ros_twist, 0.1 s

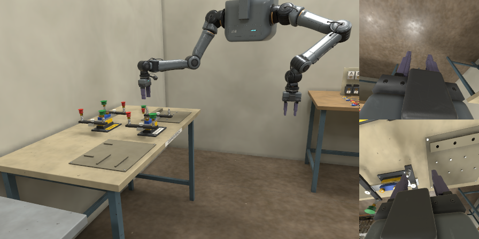R 483 -541 187, 0 0 -100, -97 -26 0, 64. L 301 371 137, 0 0 -100, 30 -96 0, 41. Base. Camera 1864 684 544, -79 -54 -28, -56 83 -3

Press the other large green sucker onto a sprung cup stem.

right_twist: {linear: {x: -0.165, y: -0.162, z: 0.008}, angular: {x: 0.00, y: 0.00, z: 0.00}}
right_gripper: {position: 0.069}
left_twist: {linear: {x: 0.000, y: 0.000, z: 0.000}, angular: {x: 0.00, y: 0.00, z: 0.00}}
left_gripper: {position: 0.041}
cmd_vel: {linear: {x: 0.000, y: 0.000}, angular: {z: 0.00}}
